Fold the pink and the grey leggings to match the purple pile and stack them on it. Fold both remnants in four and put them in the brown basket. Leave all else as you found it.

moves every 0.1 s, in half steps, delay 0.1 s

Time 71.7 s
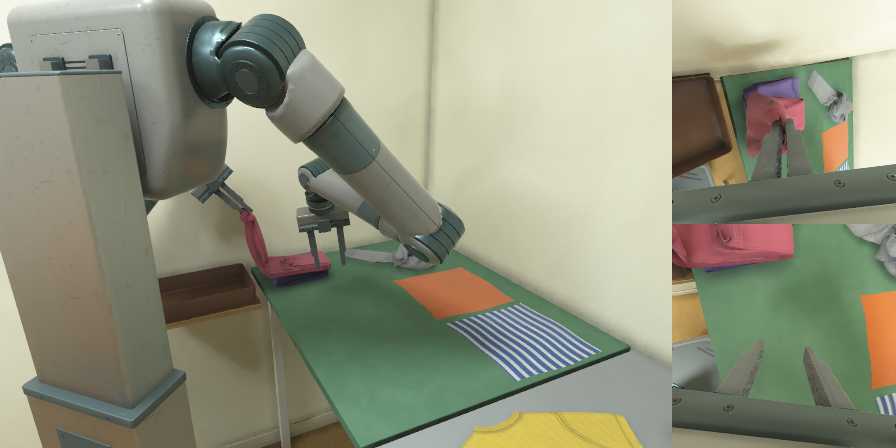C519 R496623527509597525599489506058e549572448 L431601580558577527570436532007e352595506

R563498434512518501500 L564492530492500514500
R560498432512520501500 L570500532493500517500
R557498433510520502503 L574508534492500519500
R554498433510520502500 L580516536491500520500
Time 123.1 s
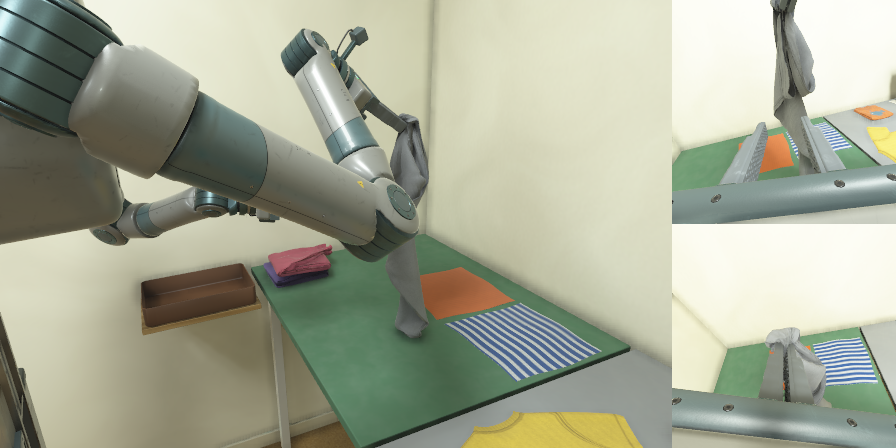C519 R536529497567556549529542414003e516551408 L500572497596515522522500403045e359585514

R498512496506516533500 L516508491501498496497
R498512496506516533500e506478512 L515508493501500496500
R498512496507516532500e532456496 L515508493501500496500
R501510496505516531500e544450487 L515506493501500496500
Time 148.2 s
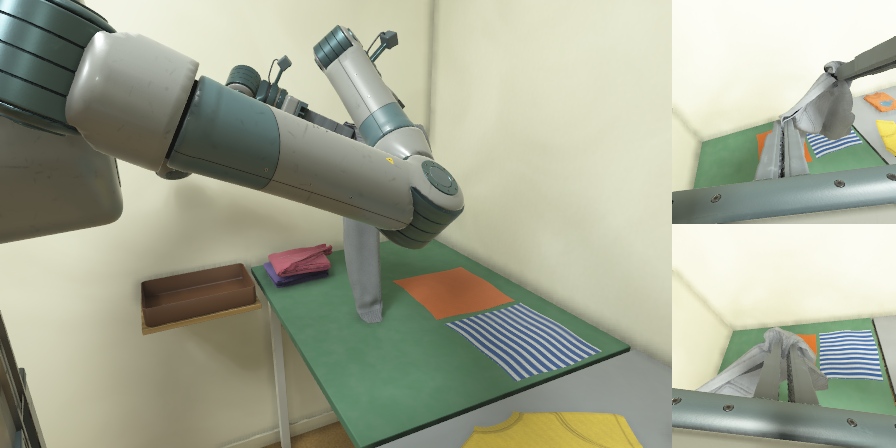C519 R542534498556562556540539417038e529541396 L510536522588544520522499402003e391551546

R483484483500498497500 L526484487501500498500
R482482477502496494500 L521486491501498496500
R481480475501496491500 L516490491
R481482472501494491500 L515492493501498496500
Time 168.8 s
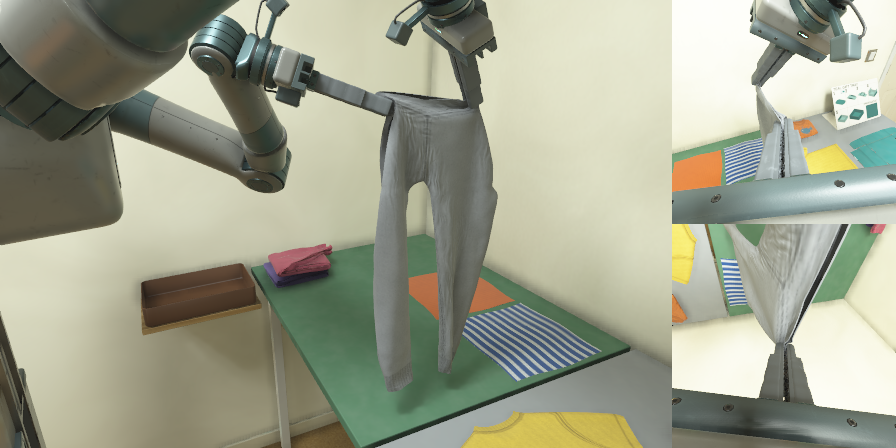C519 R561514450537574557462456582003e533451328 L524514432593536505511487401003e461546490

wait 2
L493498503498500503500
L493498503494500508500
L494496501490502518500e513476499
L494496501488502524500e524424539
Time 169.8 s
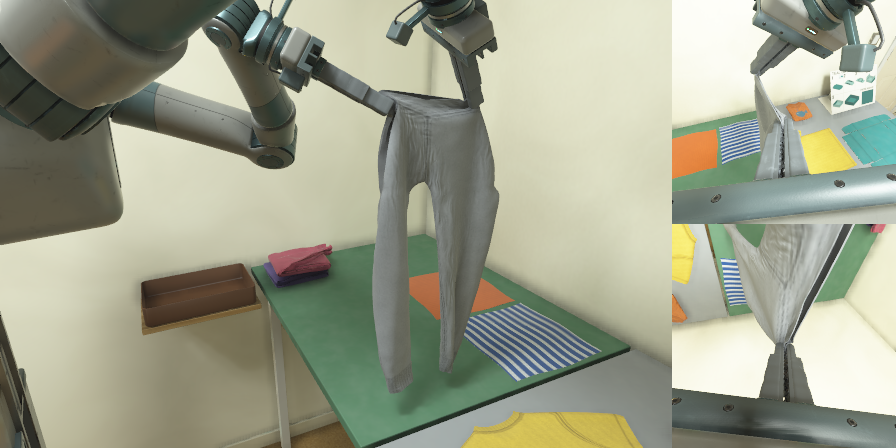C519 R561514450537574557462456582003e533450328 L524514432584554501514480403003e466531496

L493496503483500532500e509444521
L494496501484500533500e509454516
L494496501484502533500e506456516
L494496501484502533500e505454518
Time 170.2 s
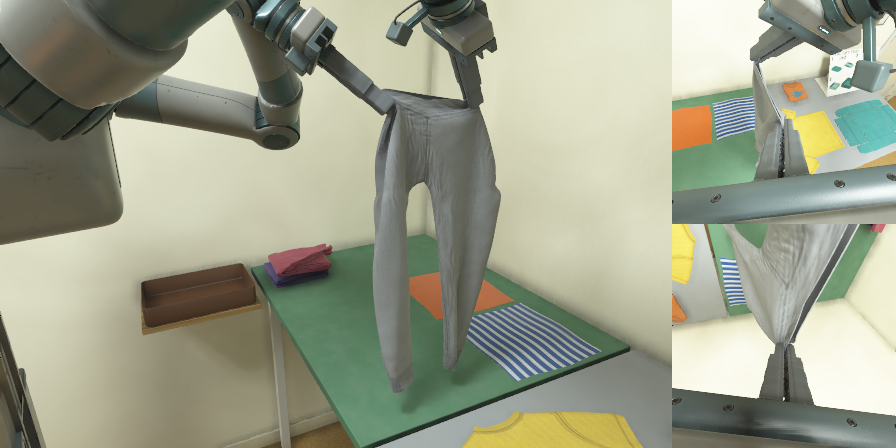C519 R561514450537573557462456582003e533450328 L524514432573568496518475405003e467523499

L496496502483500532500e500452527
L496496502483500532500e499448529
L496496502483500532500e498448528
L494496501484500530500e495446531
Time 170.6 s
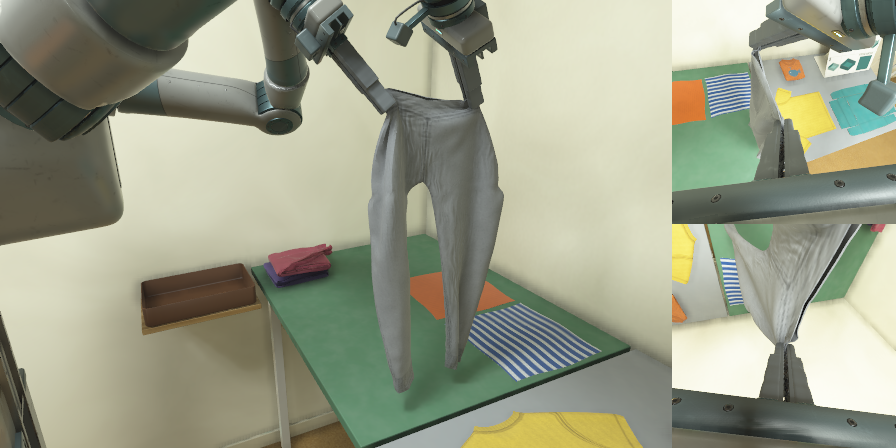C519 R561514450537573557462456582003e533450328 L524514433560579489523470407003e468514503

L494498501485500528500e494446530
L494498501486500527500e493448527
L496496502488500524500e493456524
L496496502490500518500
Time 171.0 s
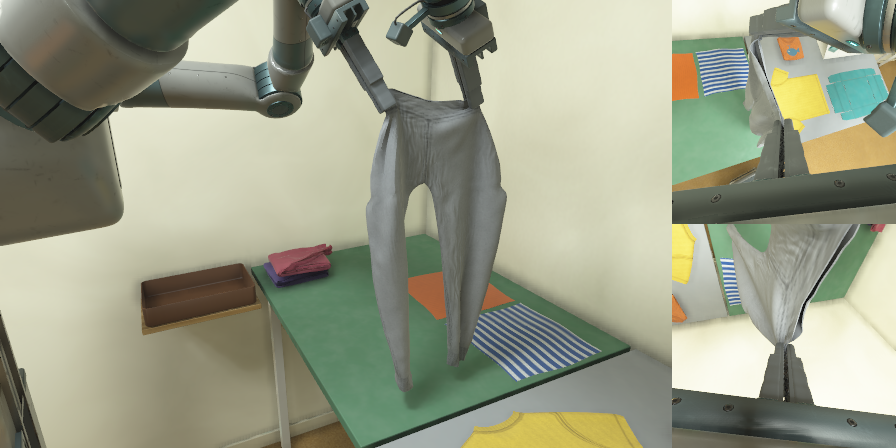C519 R561514450537573557462456582003e533450328 L524514433547587483527467410003e467506507

hold
L494498501497500505500e497492508
hold
hold
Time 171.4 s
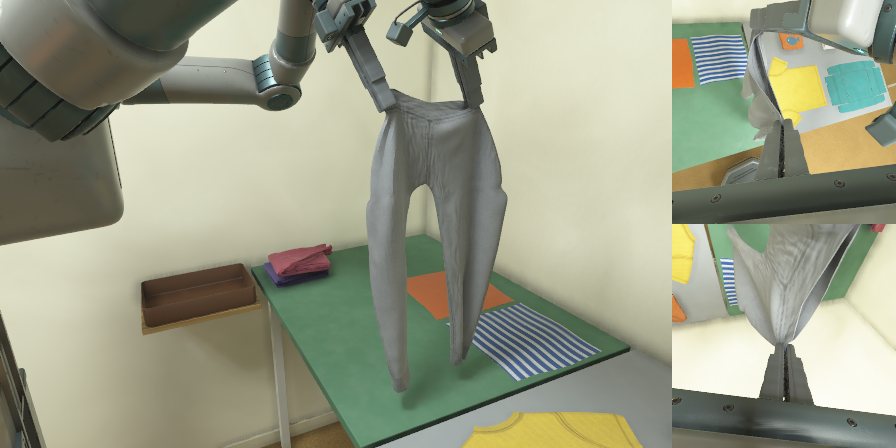C519 R561514450537573557462456582003e533450328 L524514433543588481529466410003e466504508

hold
hold
hold
hold
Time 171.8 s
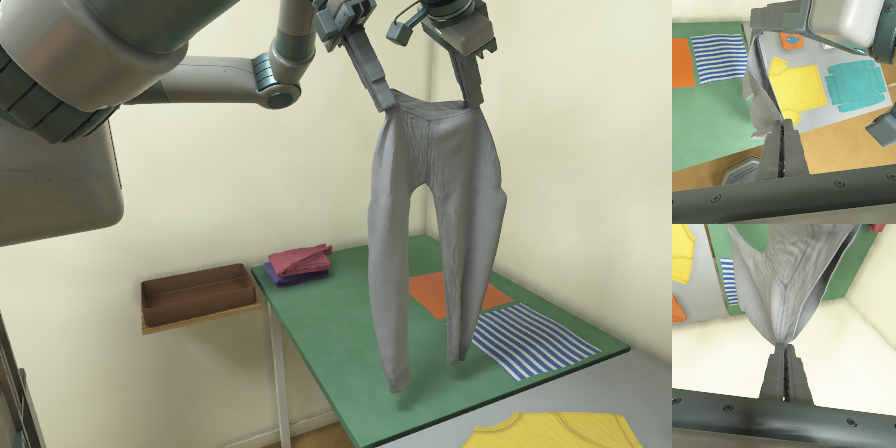C519 R561514450537573557462456582003e533450328 L523514433543588481529466410003e466503508

L496498502
L495498504
hold
hold
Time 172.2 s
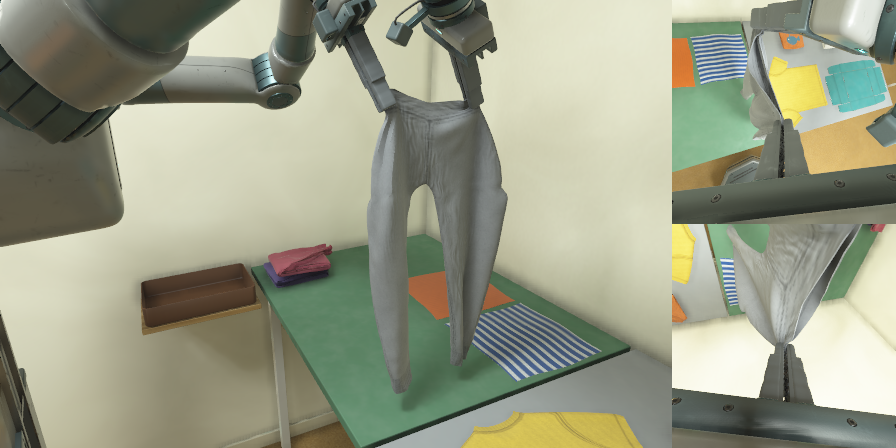C519 R561514450537573557462456582003e533450328 L523514433543588481529466410003e466504509

L494498501
hold
hold
hold
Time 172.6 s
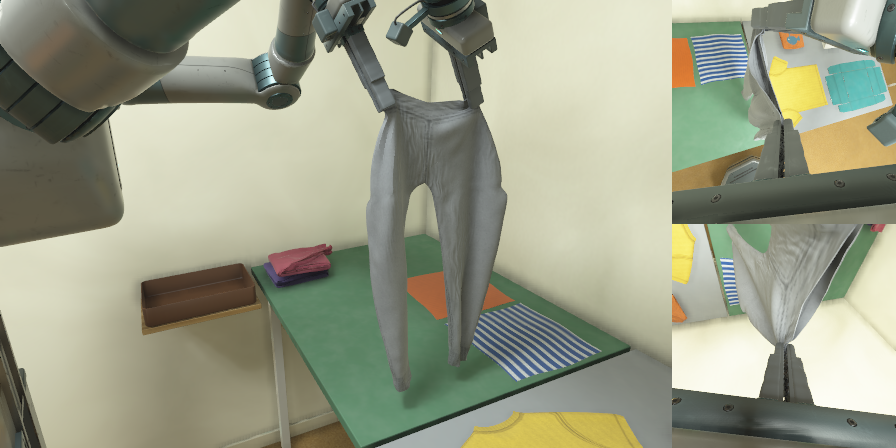C519 R561514450537573557462456582003e533450328 L523514433543588481529466410003e466504509

hold
hold
hold
hold
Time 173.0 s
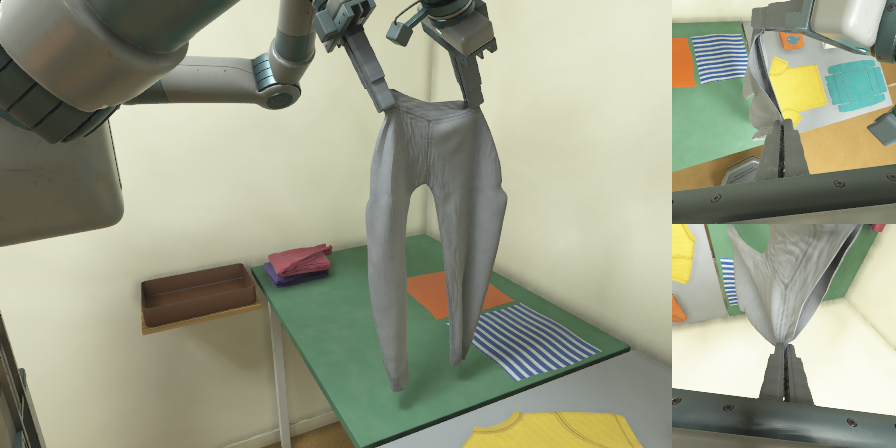C519 R561514450537573557462456582003e533450328 L523514433543588481529466410003e466504509

hold
hold
hold
hold
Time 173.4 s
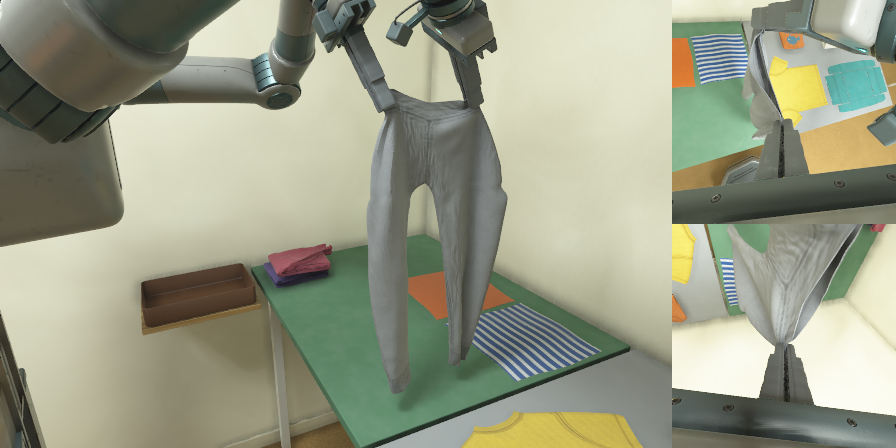C519 R561514450537573557462456582003e533450328 L523514433543588481529466410003e466504509

hold
hold
hold
hold
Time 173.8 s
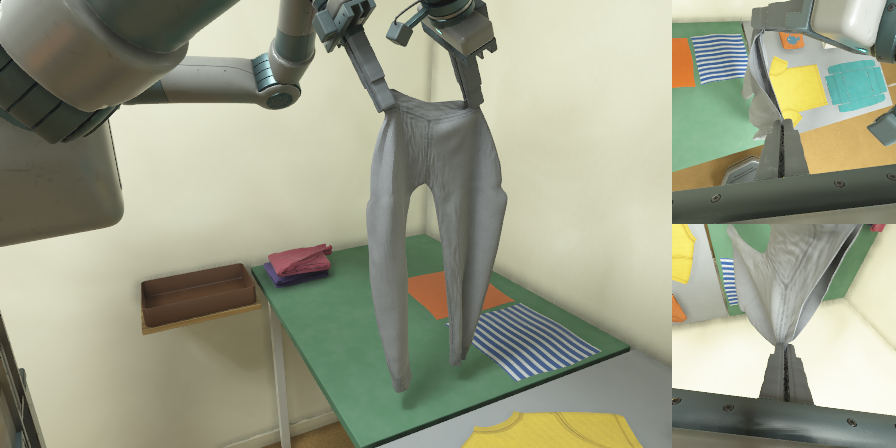C519 R561514450537573557462456582003e533450328 L523514433543588481529466410003e466504509

hold
hold
hold
hold
hold
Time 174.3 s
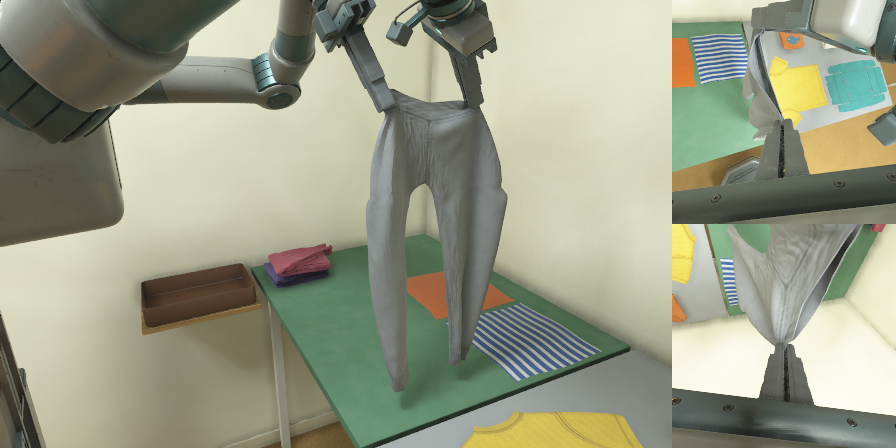C519 R561514450537573557462456582003e533450328 L523514433543588481529466410003e466504509

hold
hold
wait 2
R493498500496498502500 L494498498e499496502
R491500499493494507500 L491498496e495488511
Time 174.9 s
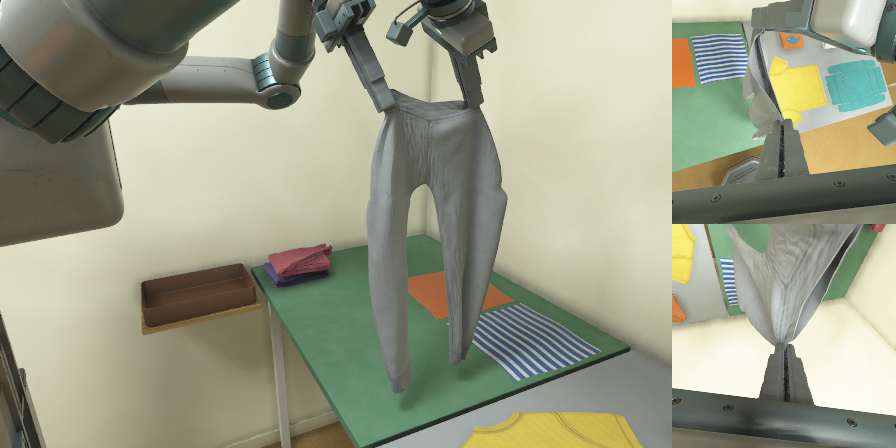C519 R561514450537574557462456582003e533450328 L523514433543588481529466410003e466504509

R488502496486490512500 L486500495e494482513
R485502497482486519500 L483500493e494480513
R482502497480484522500 L481502492e494478513
R481502496480482525500 L481502492e494478513
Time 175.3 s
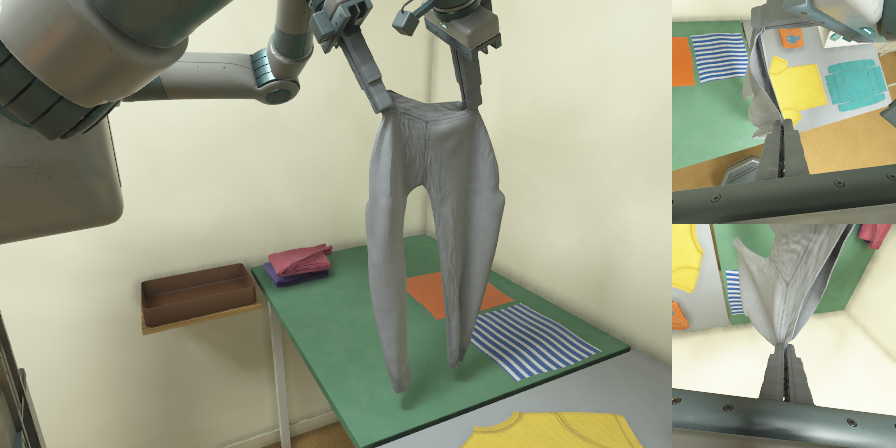C519 R560514449527581552461460583003e533448330 L522514432543588481529467410003e465500510

R482504495481482523500 L483502493497496500500e494480513
R482502495483484520500 L483502493495492504500e494478513
R483500496487486515500 L483502493493484507500e494470513
R483502496490488510500 L483502493490476508500e492462511
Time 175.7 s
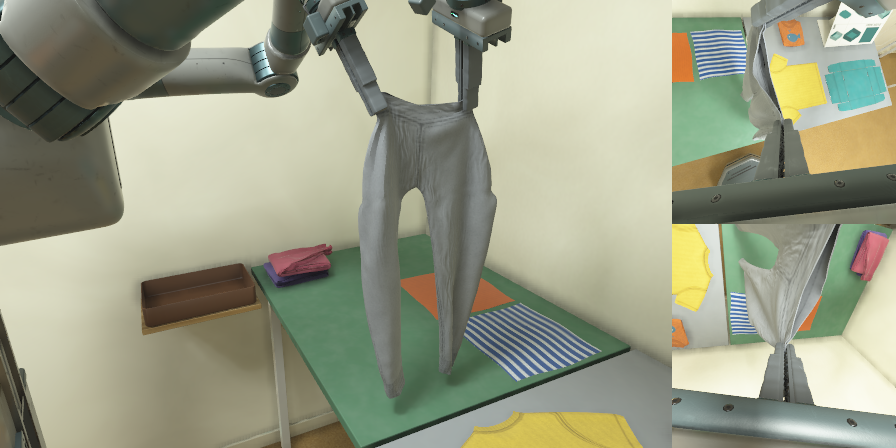C519 R558515449513588546458463583003e534450334 L520515431542589481533466412003e464496512

R483502496494488508500 L482502495489472509500e494468508
R483504496495488507500 L482502495488468511500e499486502
R483500496495488507500 L482502495486468512500e501496498
R486502495495490507500 L485502494488466511500e500488500
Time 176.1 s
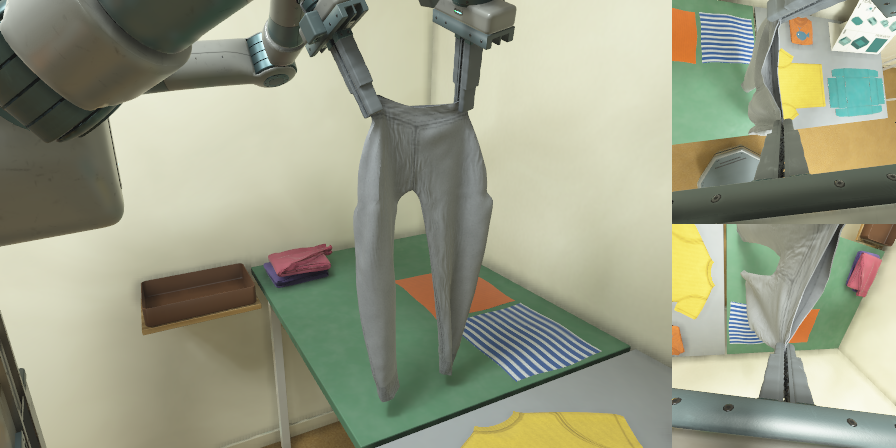C519 R556516448506590544455463581003e535451335 L517516430540590482548463421003e464492513

R486502495495490507500 L486504495488466511500e495476507
R486504495497490505500 L485502497488466511500e495478507
R485502497495490504500 L483502496488466511500e499488502
R486502495495488504500 L483502496488468511500e502502497
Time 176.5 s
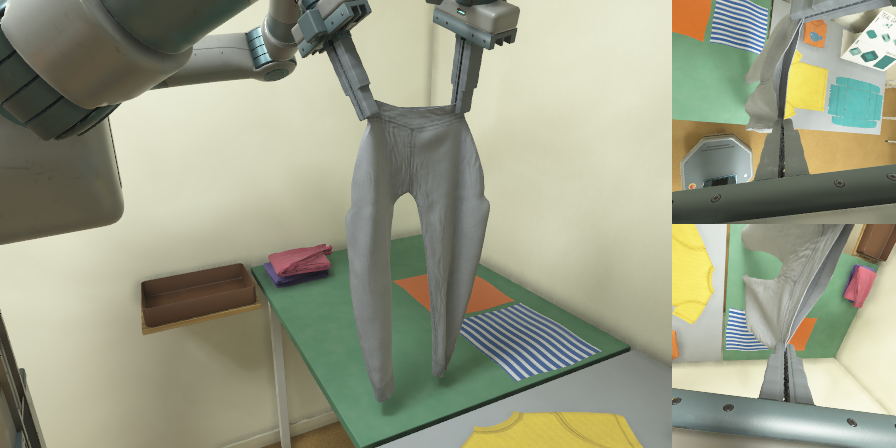C519 R554517447501591542452464580003e536452335 L516516429538591483564461434003e463489513

R488502496497490505500 L486502495488470511500e503506495
R490502498497490505500 L488502496489472509500e503508495
R491502499497492505500 L491502496490476508500e502506497
L491502499494480505500
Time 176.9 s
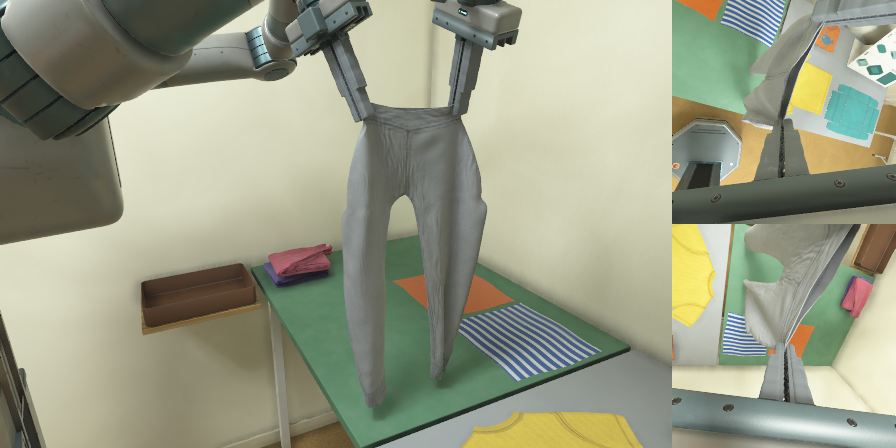C519 R553517446496592540449464578003e536453336 L514517428536592483575461447003e464489512

R493500500 L493500500495488504500
hold
hold
L496498502500498500500
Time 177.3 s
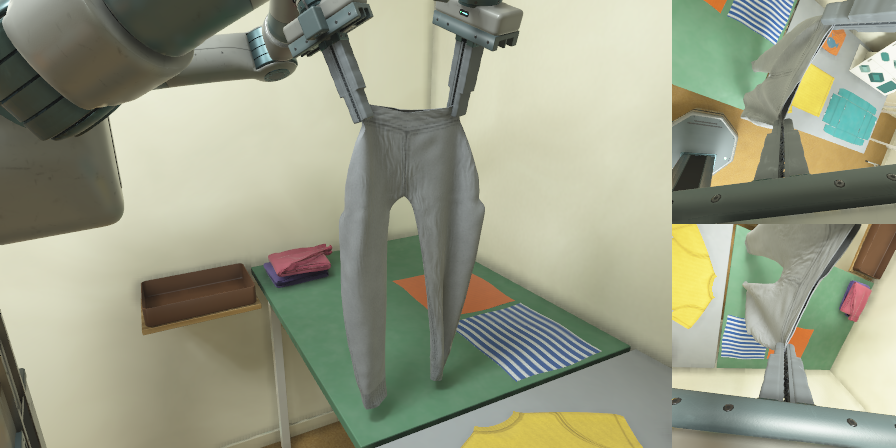C519 R553518446495592539448464577003e536453337 L514517428535592483578461451003e464489512

hold
hold
L496498499
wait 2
R494496501
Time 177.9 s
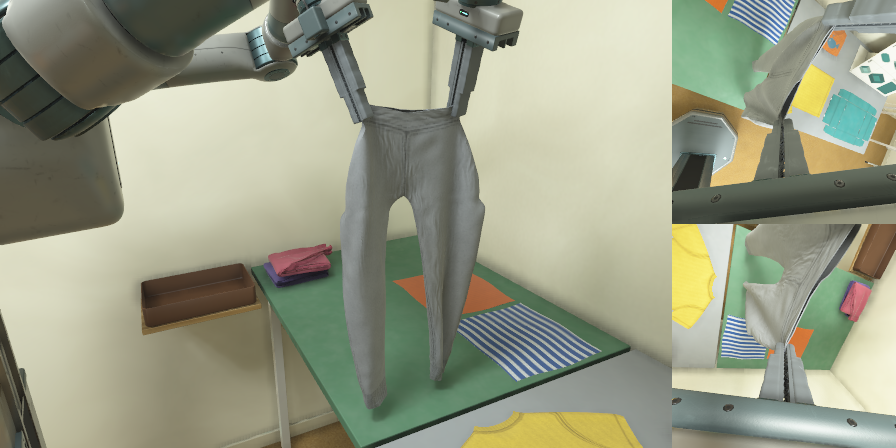C519 R553518446495592539448464577003e536453337 L514518428535592484578461452003e464489512

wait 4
R496498502
hold
R496500502 L496500502
R496514502500498500500 L496514502
R495530504 L497530505
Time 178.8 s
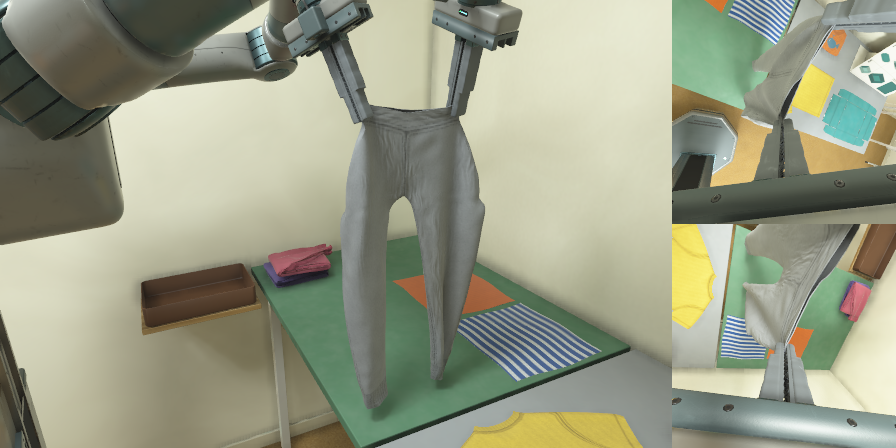C519 R552518447495592539448464577003e537453337 L514518428535592484578461452003e464490512

R494552508e511520512 L495552511
R494566515e513522519 L493568517501500498500
R490574525501500498500 L489574526504502498500
R486572534502502497500 L488572535507502497500
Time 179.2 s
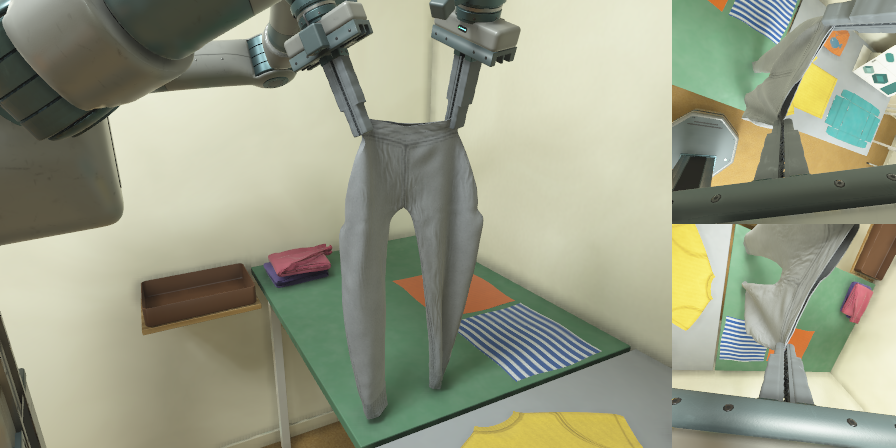C519 R552526448495592539448464577003e538456339 L514526430536592484578461451003e463496515

R482568546 L484568547507502497500
R479564554502504497500 L479566554508500499500
R476562562504504498500e513516565 L475562563510500497500
R475560570505504496500 L475560570510500497500
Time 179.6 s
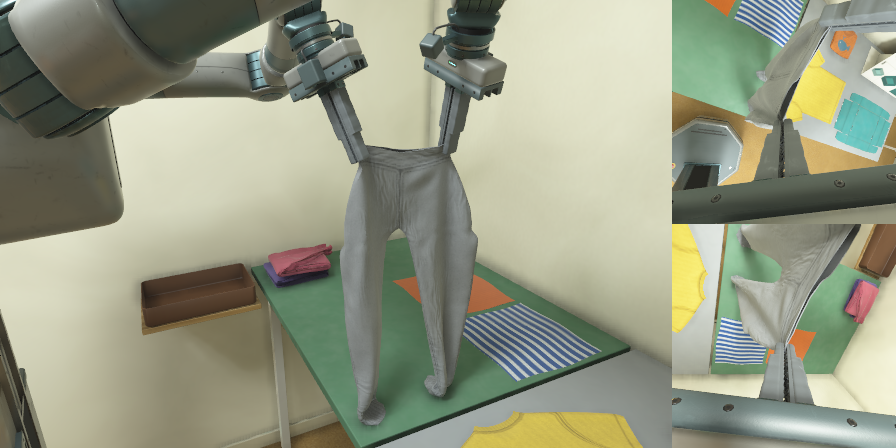C519 R550537455496592540448464578003e541460346 L512537437537592487577462449003e458503521

R472558575505504496500 L472558575510502497500
R471558580 L472558578510502497500
R471556580502504497500e507518588 L471558580510502497500
R471558580504504498500e505520591 L471558580510500497500
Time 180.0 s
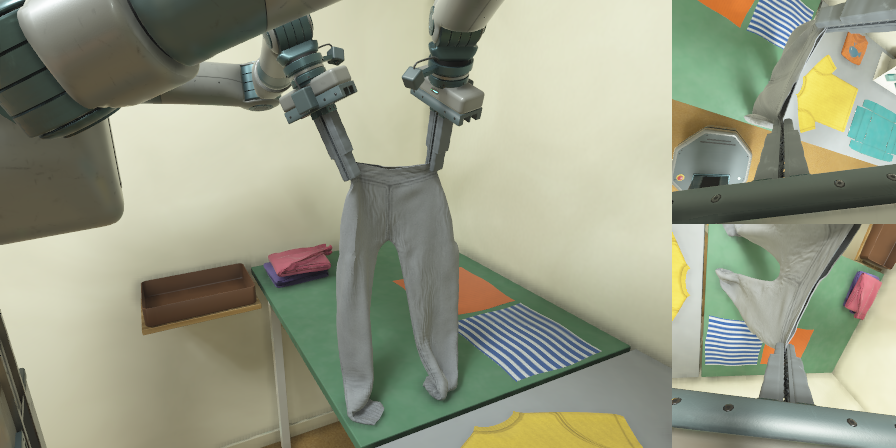C519 R546547467498591542450463578003e542462358 L508546448539592491576463446003e450509530

R472558578505504496500 L472558578510500497500
R473560574505504496500 L473560574511500498500
R473560569505504496500 L473560569511502498500
R474562565 L476562566512504501500
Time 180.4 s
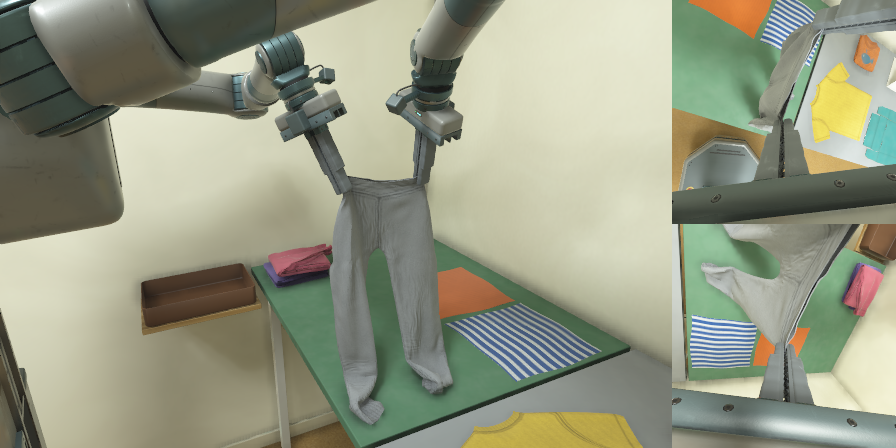C519 R543556479500590544451462578003e542465371 L504556460540592496575465444003e440515537

R477562564506504499500e495536580 L477562564513506502500
R475564563 L475564563515506503500
R475562563506504499500 L477564564516506501500
R476564562 L475564563516506501500e450520529
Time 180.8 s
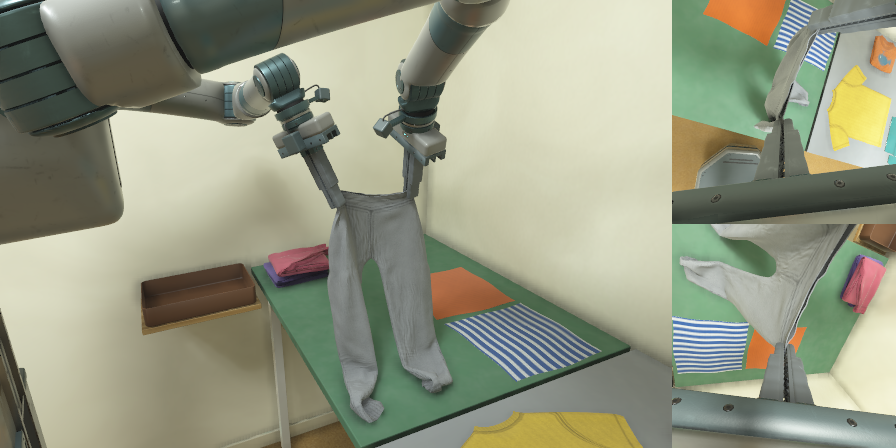C519 R539566489501589546452461579003e541470383 L501566471539592501574469440003e432519542

R476562562507504497500 L475564563514506500500e447522527
R476564562 L476564562514506500500e450516526
R476564562507502497500 L476564562516506501500e448524525
R476564562506502499500 L476564562516506501500e451522522
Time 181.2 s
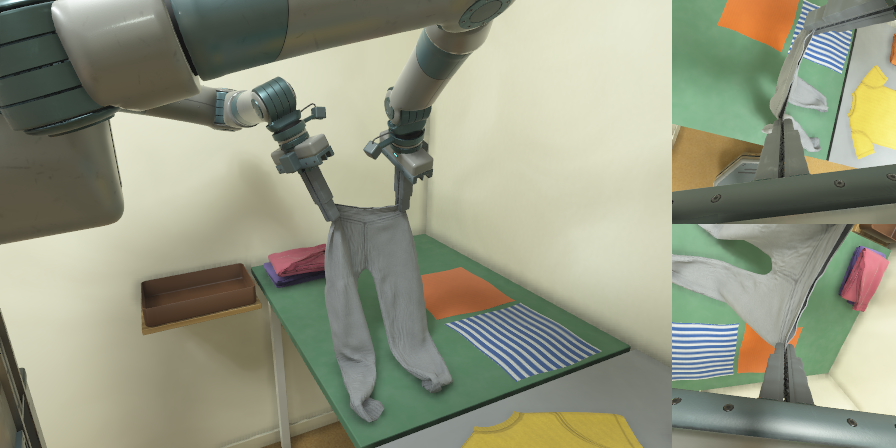C519 R536577499503588548453459578003e539476394 L498577481539592507572474435003e424522547

R478564560507504497500 L476564562515506503500e452522520
R478564560 L478564560515506503500e453520518
R478560556506504499500 L478562556513504502500e457518516
R479554551506502499500 L482554551513504502500
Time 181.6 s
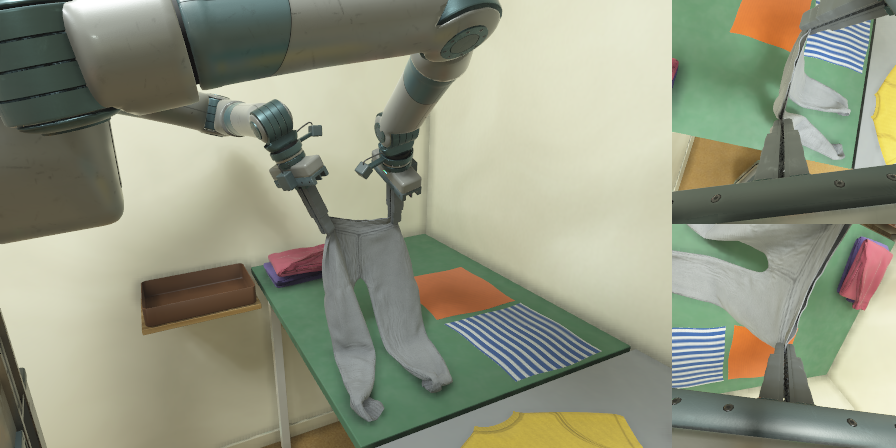C519 R532587509504587550455457578003e536484404 L494587491538591513570481431003e417526549

R481544541 L483544542512504501500
R487534530504502498500e490554525 L487534530
Re494538515
L494508508
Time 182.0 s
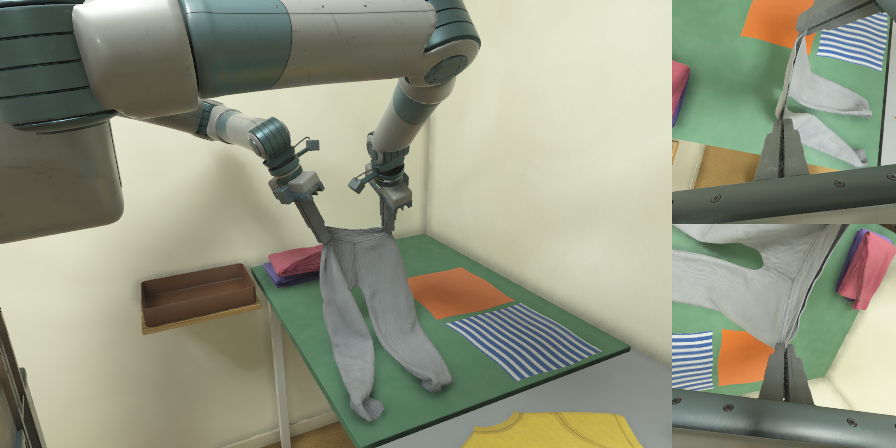C519 R530594516505586551455456578003e534492409 L492594497538591517568485429003e412528551

R497500500 L497502500
hold
L500498497
hold
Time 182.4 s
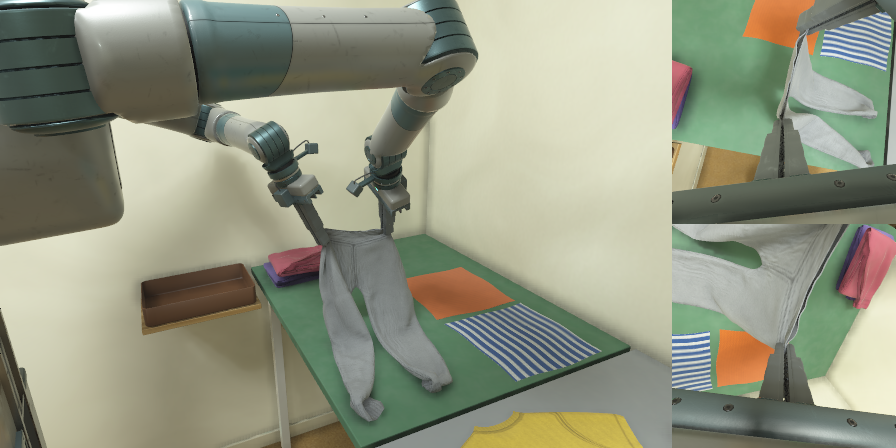C519 R530595516506585552455456578003e534492409 L492595498538591517568485429003e412528551

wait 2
R499498494 L501498496
R500498493 L502496494
hold
R502498494
L501498496
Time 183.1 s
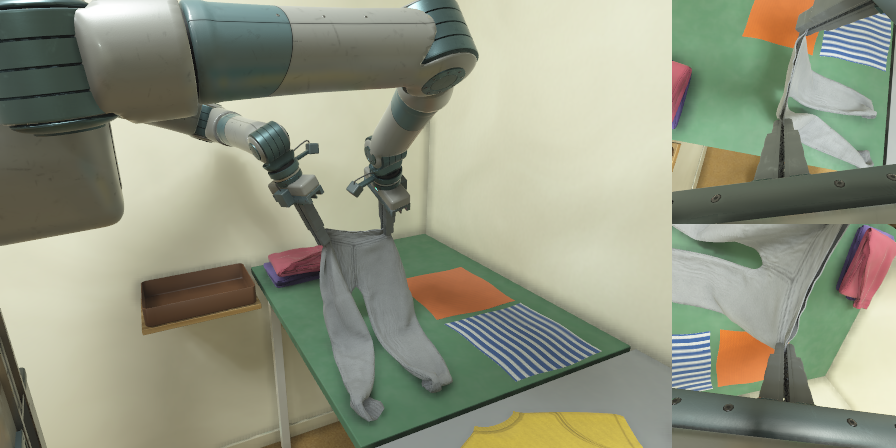C519 R530595516506585552455456578003e534492408 L492595498538591517568485429003e412528551

hold
hold
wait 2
Le497508498
Le485540490
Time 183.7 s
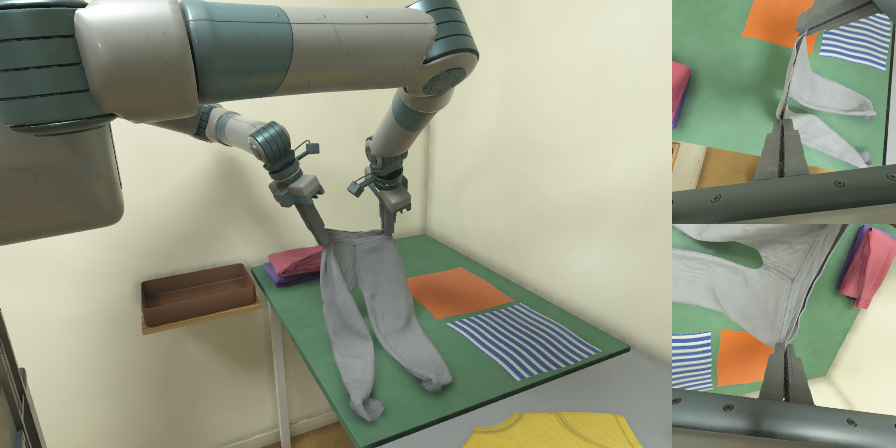C519 R530595516506585552455456578003e534492408 L492595498538591517568485429003e412528551

Le478570480
Le472592470
L498498499503500500500e472600463
Le474602457
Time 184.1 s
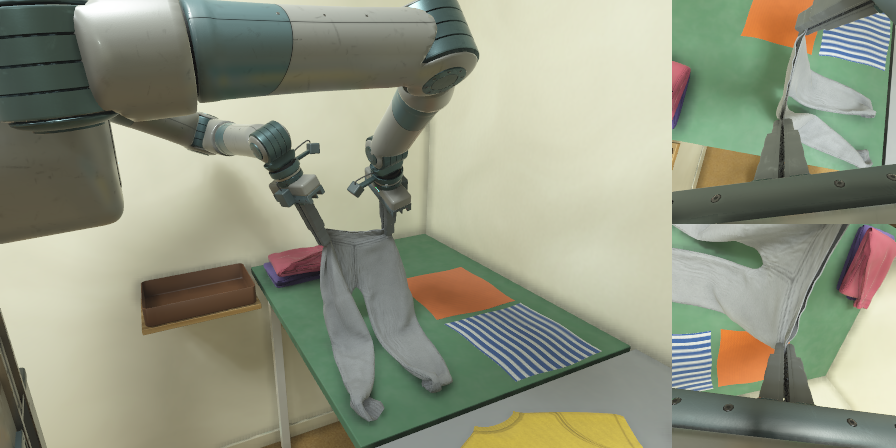C519 R530595516506585552455456578003e534492408 L492595497538591517568485429003e408540547

Le476602451
Le476602444
Le478600438
Le481596433
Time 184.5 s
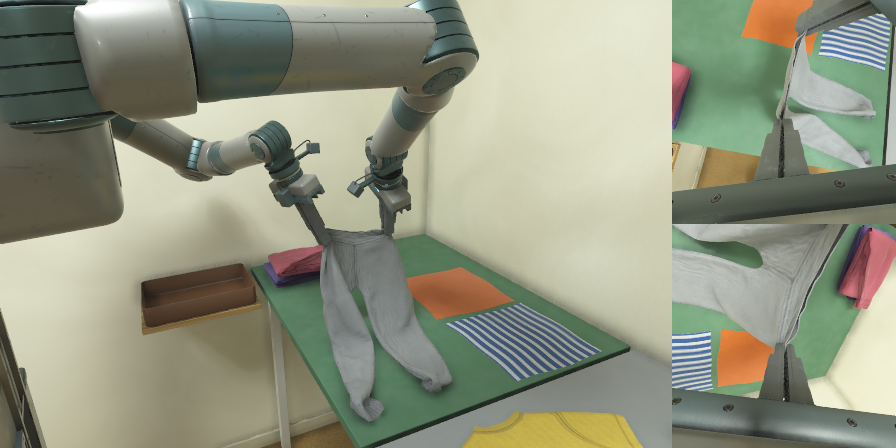C519 R530595516506585552455456578003e534492408 L492595498538591517568485428003e404556539

Le486594426
Le487592420
Le492588414
L500498497e495584409
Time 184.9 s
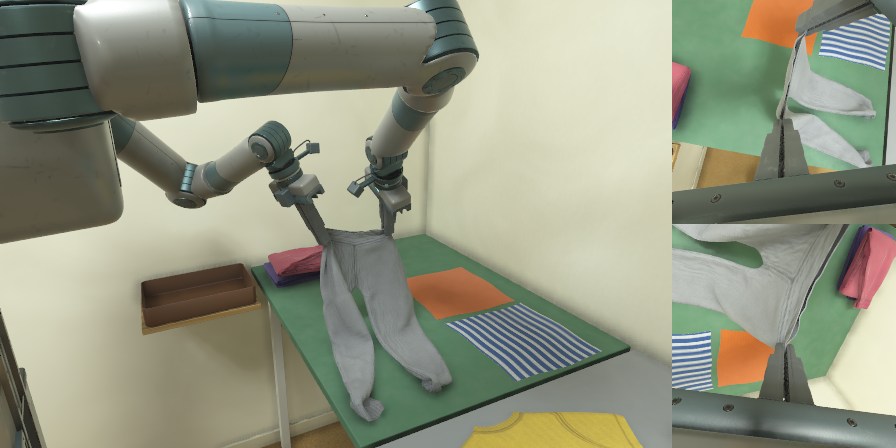C519 R530595516506585552455456578003e534492408 L492595498538591517568485428003e402570527

Le501578405
Le501574401
Le505568396
Le508566388
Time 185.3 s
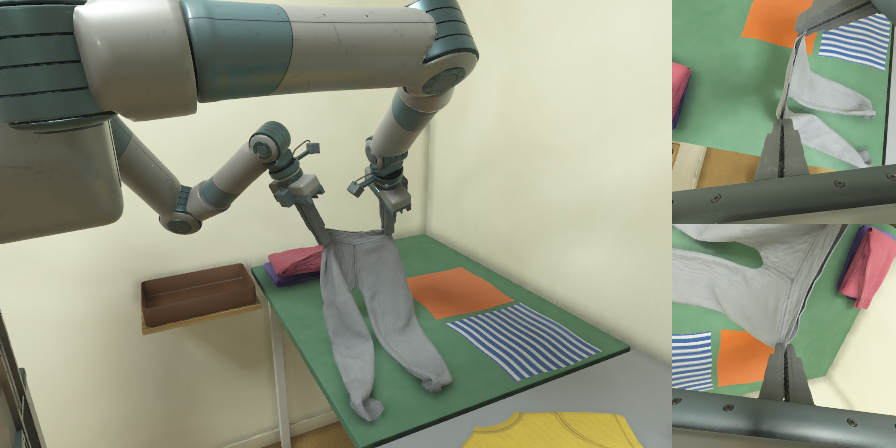C519 R530595516506585552455456578003e534492409 L492595497538591518568485429003e402580515

Le507560395
L498498499e508562388
L495500497500500500500
hold
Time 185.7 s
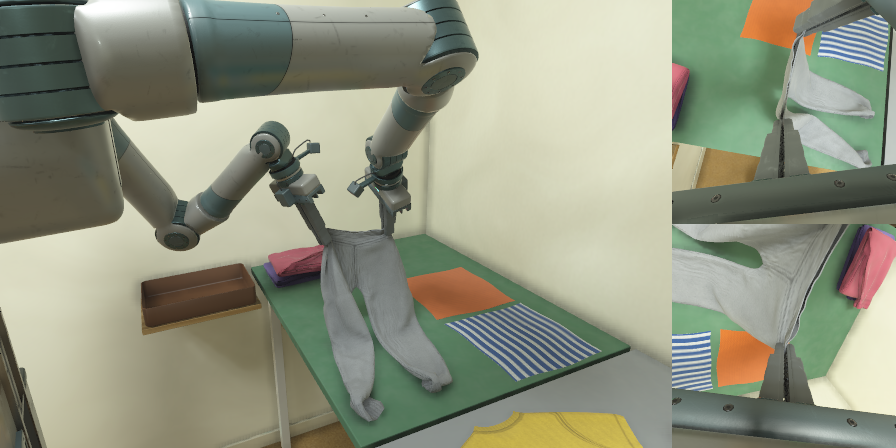C519 R530595516506585552455456578003e534492409 L492595498538591517568485428003e403587503

hold
hold
hold
hold
